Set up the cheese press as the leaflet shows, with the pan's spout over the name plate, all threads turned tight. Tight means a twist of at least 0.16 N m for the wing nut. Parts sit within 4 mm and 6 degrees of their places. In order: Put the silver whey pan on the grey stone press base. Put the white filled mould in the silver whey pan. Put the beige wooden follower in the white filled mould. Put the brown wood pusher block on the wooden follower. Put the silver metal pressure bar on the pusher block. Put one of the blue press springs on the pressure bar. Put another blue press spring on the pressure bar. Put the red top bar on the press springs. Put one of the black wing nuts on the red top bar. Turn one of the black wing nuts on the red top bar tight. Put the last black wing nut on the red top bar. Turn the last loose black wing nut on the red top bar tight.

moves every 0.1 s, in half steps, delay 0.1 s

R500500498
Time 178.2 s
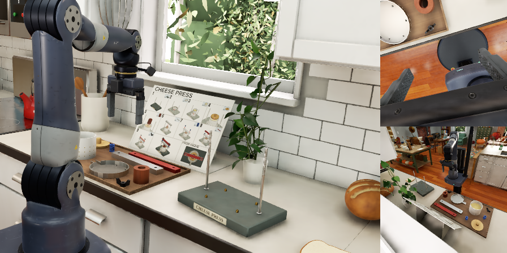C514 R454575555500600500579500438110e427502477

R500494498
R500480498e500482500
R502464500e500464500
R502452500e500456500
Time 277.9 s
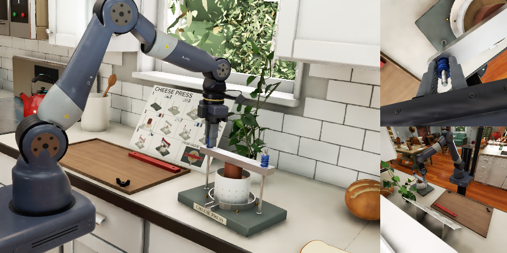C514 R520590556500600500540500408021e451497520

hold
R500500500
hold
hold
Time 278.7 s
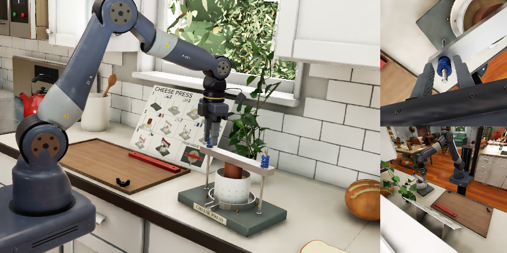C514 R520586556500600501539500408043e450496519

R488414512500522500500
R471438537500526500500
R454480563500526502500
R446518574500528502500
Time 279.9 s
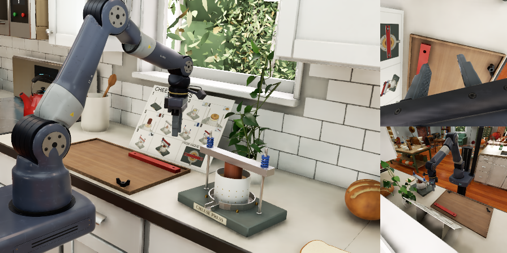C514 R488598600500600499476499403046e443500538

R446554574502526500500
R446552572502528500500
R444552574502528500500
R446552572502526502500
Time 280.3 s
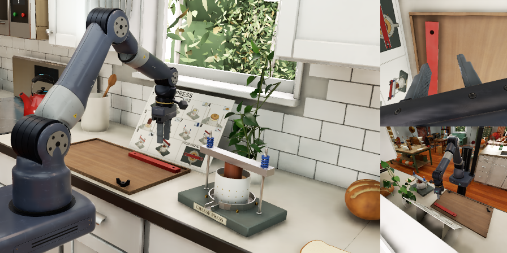C514 R476610617500600500457500410046e441508551

R446554572502528502500
R446552572502528500500
R446550570502526500500
R454544561502522500500
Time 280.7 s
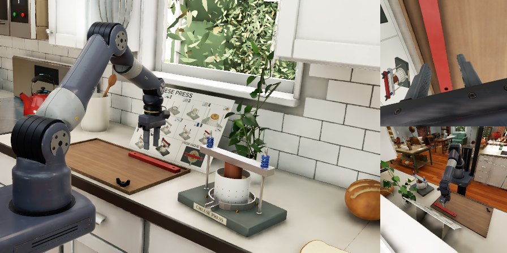C514 R466621631500600500441500419046e438518564

R465534545502518500500
R481516523502510500500
R494502506
hold
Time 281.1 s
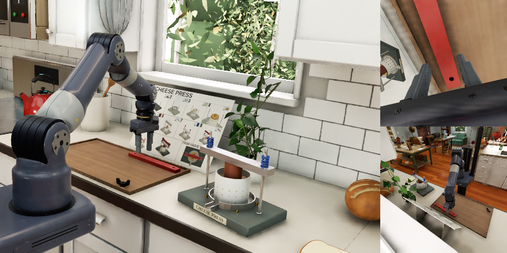C514 R461625638500600500434500425046e437523569

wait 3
R502498496
hold
R502498496
hold
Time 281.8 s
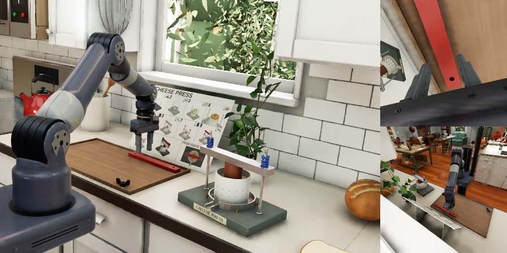C514 R461625638500600501434500425046e437523569

hold
hold
R508482488
R521472479
R539484461
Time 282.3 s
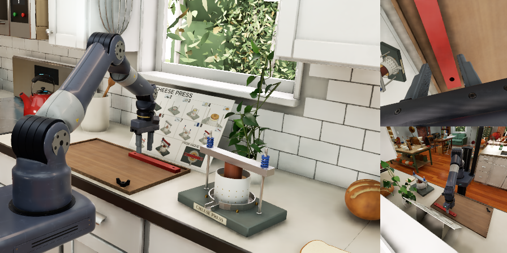C514 R463623636500600501434500425046e437521567

R551508452
R541526459
R521536479
R508536490
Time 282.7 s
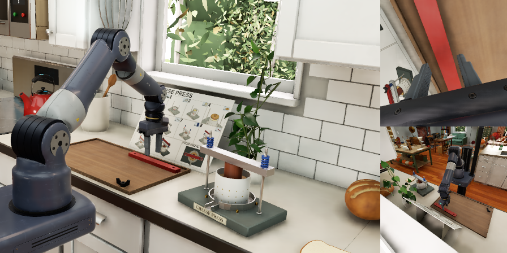C514 R472627628500600501434500424046e442521564

R502526494
R500512498
hold
hold
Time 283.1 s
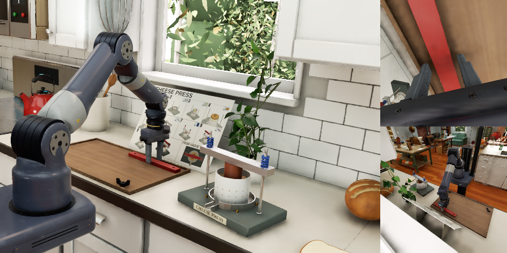C514 R472631628500600501434500425046e443523565

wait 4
R498498498
hold
hold
hold
R500498498500500500460
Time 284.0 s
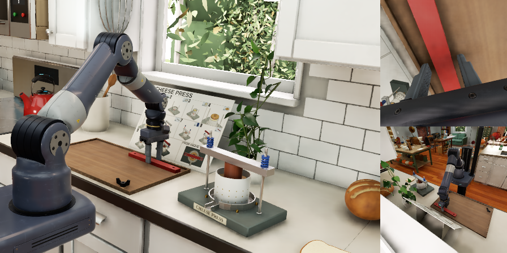C514 R472631628500600501434500425046e443522566

R500498498500500500460
R500498498500500500460
R500498496500500500467
hold
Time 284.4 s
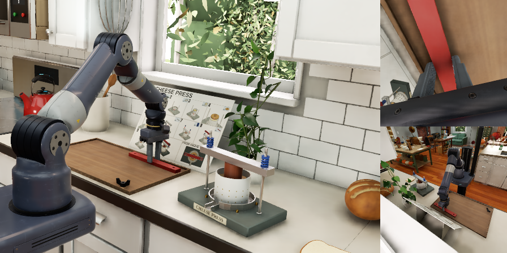C514 R472631628500600500434500425029e443523566

hold
R500498498
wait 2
R502480494
R508462486
R525448469
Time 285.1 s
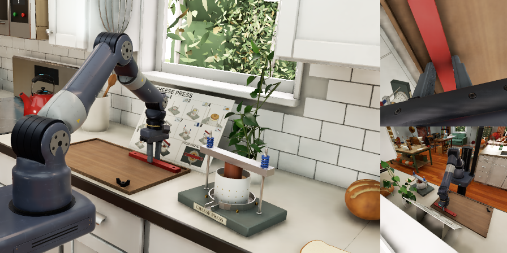C514 R472629627500600500434500425029e443520564

R539442453500502500500
R550440441
R552440436498502500500
R554444434498504500500
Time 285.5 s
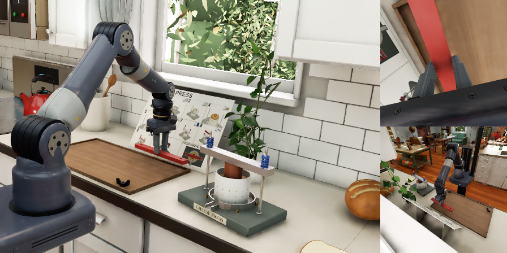C514 R483615615500600500433500425029e445512554

R554446434
R556446432500502500500
R556448434500502500500
R556448434500504500500
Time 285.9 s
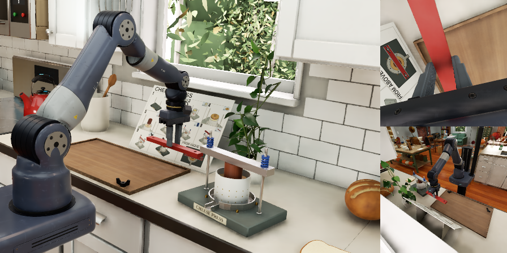C514 R495603601500600500432500427029e448505543

R556448432
R554448432498502500500
R554448432498502498500
R554450434500502498500
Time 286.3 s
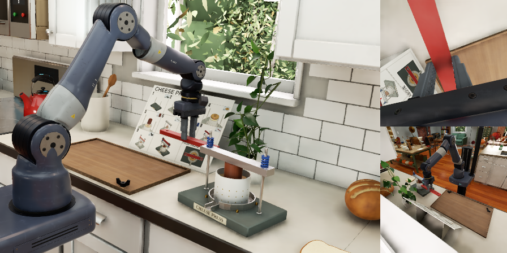C514 R506593588500600500431500428029e449501534

R556448434500504500500
R556450434
R556448432498502500500
R556450432
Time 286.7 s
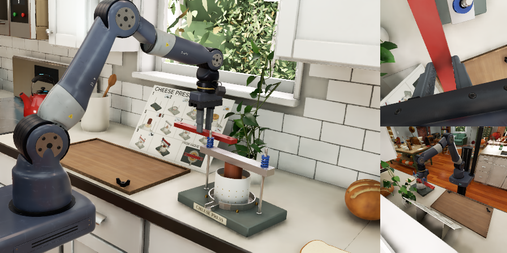C514 R518583574500600500429500430029e452500526

R556452432500504500500
R558458430
R556466432500502498500
R546486443
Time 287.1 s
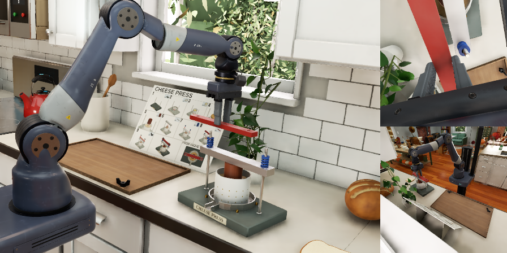C514 R533572557500600500427500431029e457501521

R533504459498502500500
R517506478
R504502492
hold
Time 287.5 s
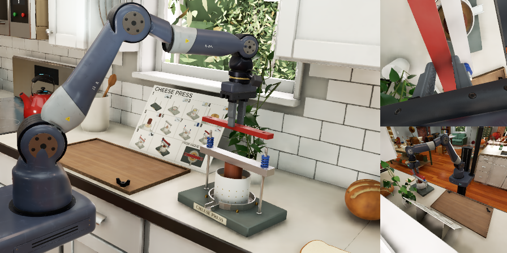C514 R537573551500600500427500432029e460502519

hold
R498498500
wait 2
R496498500
hold
R498498500
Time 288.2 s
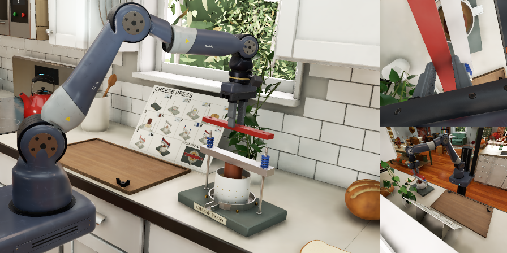C514 R537573551500600500427499432029e460502519

hold
hold
R499500470
R498502442
R498506432
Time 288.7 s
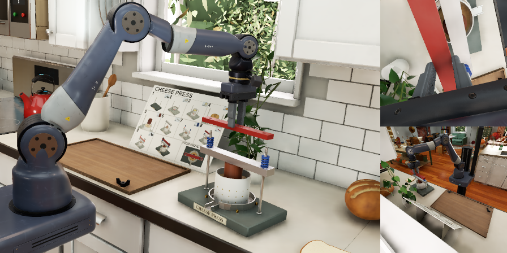C514 R537573545500600500427500432029e459501516

R500510440
R499506464
hold
hold
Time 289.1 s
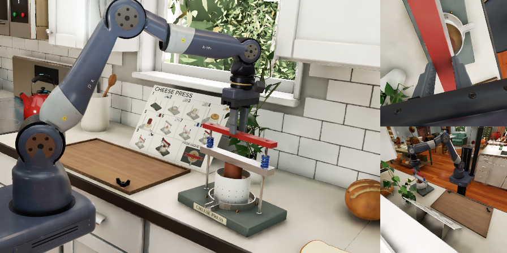C514 R537575537500600500427500432029e458499513

hold
hold
R500502500
R500504500
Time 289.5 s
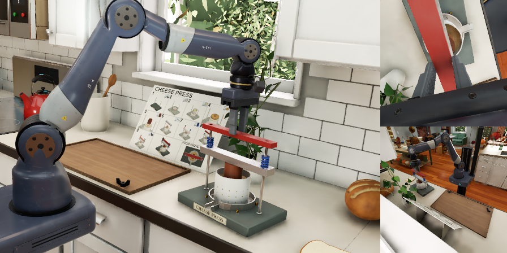C514 R537575537500600500427500432029e458499513

R500506498
R498508498
R498510498
R498510500
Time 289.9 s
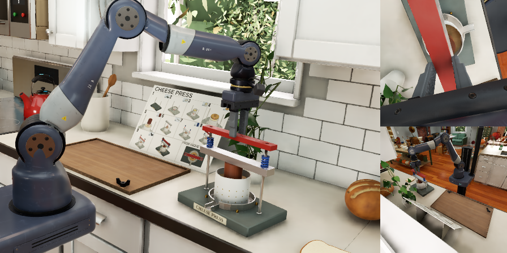C514 R537578537500600500427500432029e458500513

R498506500
hold
hold
R498510498
R498520498
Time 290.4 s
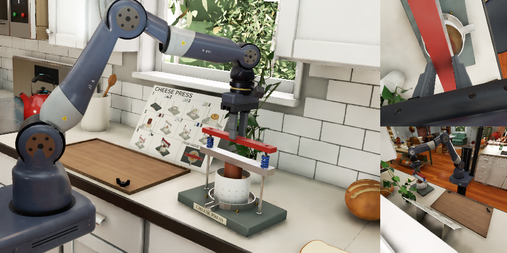C514 R537578537500600500427500432029e459500513

R500518500
R498512500
hold
R498504498
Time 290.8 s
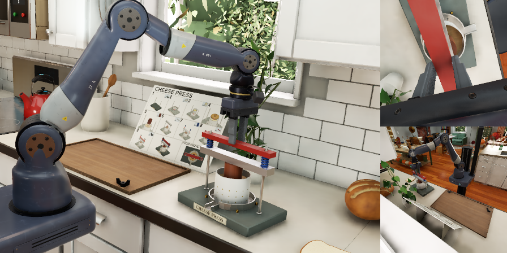C514 R537582537500600500427500432029e459500513

R498504498500500500500
hold
R498498500
hold
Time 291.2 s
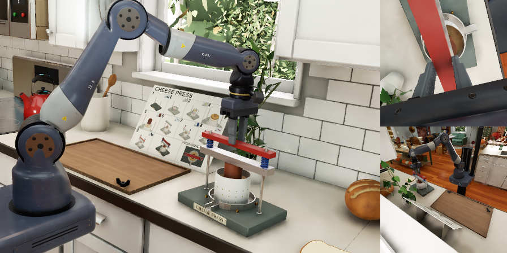C514 R537582537500600500427500432029e459500513

hold
hold
R500500498500500500513
hold
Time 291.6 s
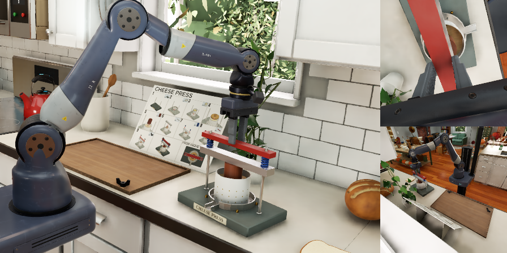C514 R537582537500600500427500432031e459500513

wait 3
R498498500
hold
hold
R494482496500498498500
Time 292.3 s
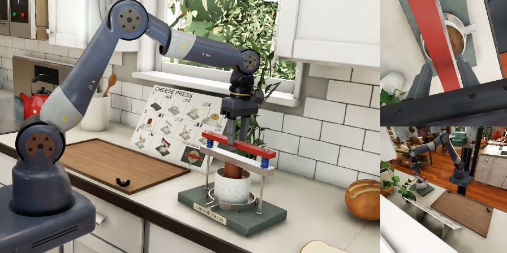C514 R537581537500600500427500432042e459500513

R486468488500496498500
R463468467500492500500
R439480450500488502500
R419502464500486500500
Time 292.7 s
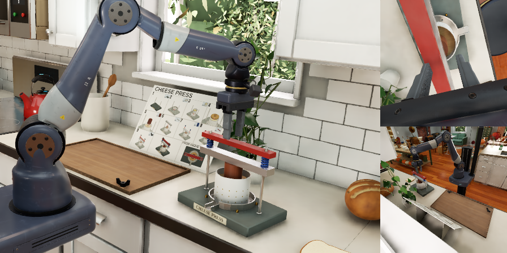C514 R530576531500600500431500427042e451495510

R408526489500484500500
R408542513500484500500
R411546527500484500500
R417548535500486500500
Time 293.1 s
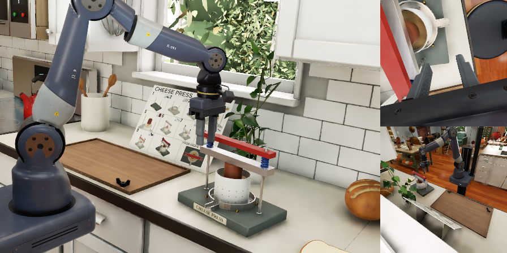C514 R510584532501600500440501420042e437489508

R417550541500486502500
R421550546500486502500
R423550546500484500500
R423550546500484500500
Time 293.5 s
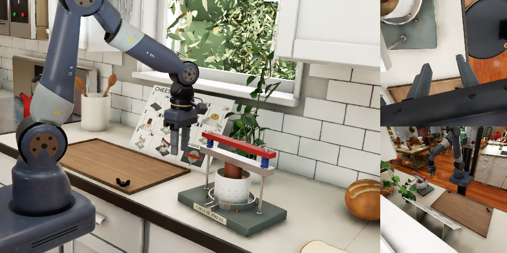C514 R492595542501600500450500414042e431488510

R421550548500486500500
R422552550502486500500
R425550548502484502500
R425550546500484502500
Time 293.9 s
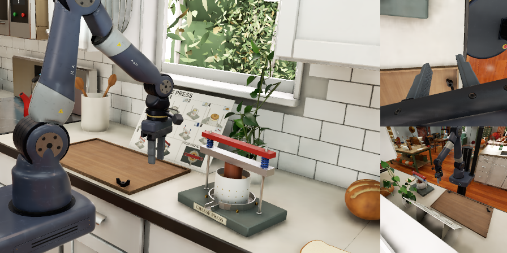C514 R473608554501600499462500408042e429488515

R423550548500486500500
R423550548502486500500
R425550546502486502500
R435544540502488502500
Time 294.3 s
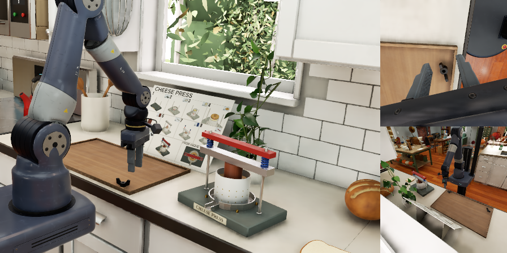C514 R458618563501600499471500404042e429490524

R451532533502490500500
R473516517
R492504504
hold
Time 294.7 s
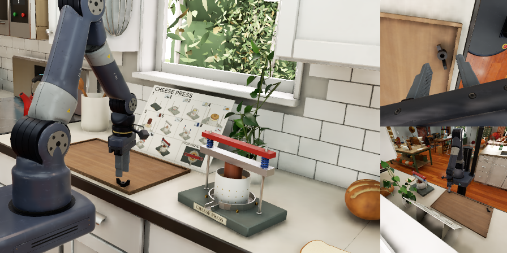C514 R451623568501600500475500403042e428492529

hold
hold
hold
R502500500
R504500498
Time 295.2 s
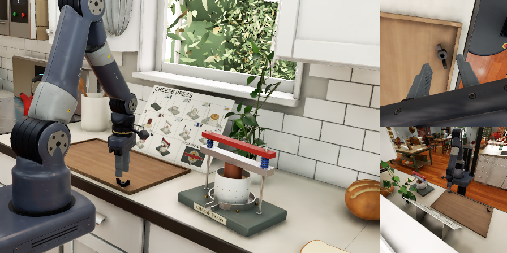C514 R451623568501600500475500403042e429492529

hold
hold
hold
R502522500500500500494
R504542500500502502500
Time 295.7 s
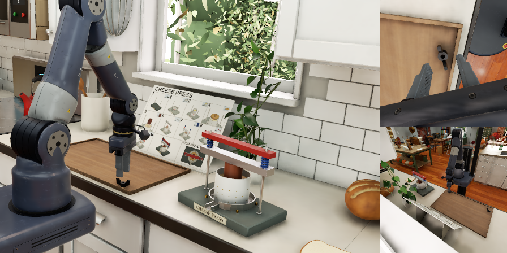C514 R452625568501600500475501403042e430493531

R504544500
R502532500
R500516498
hold
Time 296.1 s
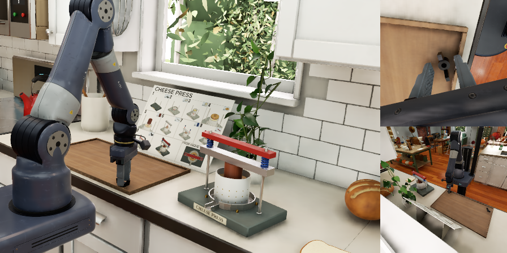C514 R452631568500600500474500403036e434496537

hold
R498484498
R498464498
R500454498
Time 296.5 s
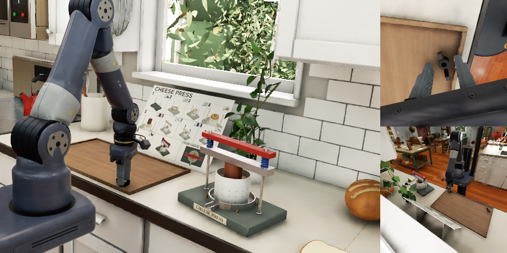C514 R452627568500600500474500403036e432495534

R500458498
R500474498
hold
hold
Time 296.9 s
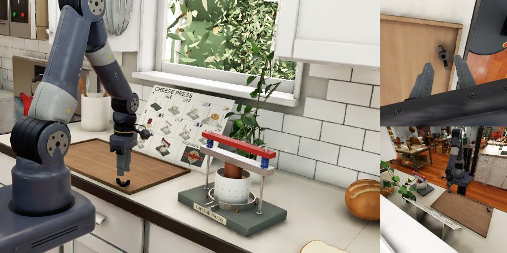C514 R452622568500600500474500403036e429492529

hold
R500522500
R500544500
R500546500
R500532498
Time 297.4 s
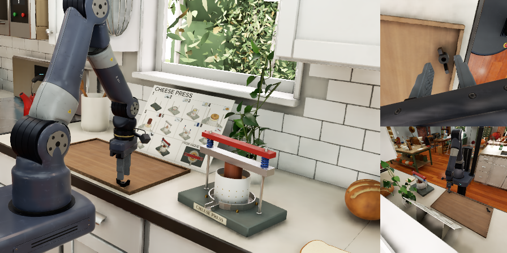C514 R452629568500600500474500403036e433495535

R500518498
hold
hold
R500500498500500500464
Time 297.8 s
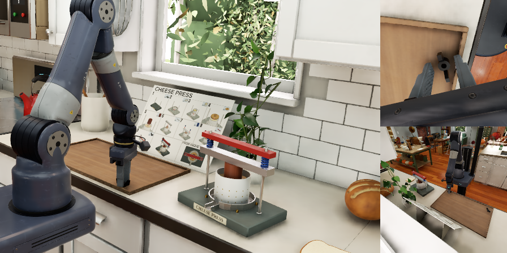C514 R452631568500600500474500403036e434496537

hold
hold
hold
R500500500
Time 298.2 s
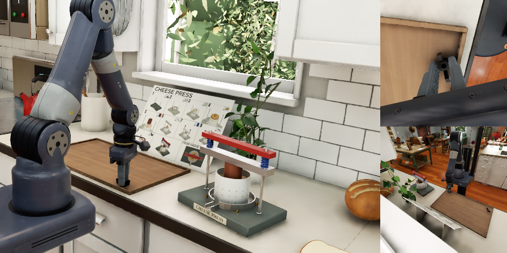C514 R452631568500600500474500403018e434496537

hold
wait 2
R502480498500490500500
R508458494500480500500
R528440485500470500500
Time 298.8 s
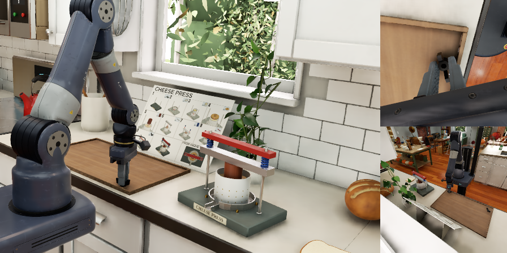C514 R453627568500600500481500402018e432494533

R549430475500460500500
R565430468500454500500
R573436464498454498500
R579442460498452498500
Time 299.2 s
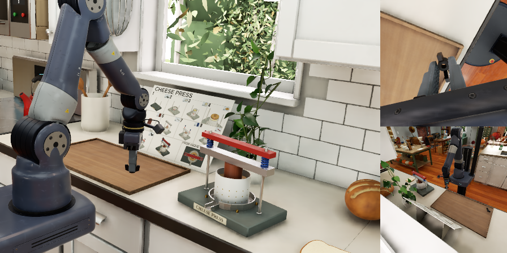C514 R466612561500600500514500401018e429489520

R581446460498452500500
R583448461498454500500
R585448459498454498500
R583450459500452498500
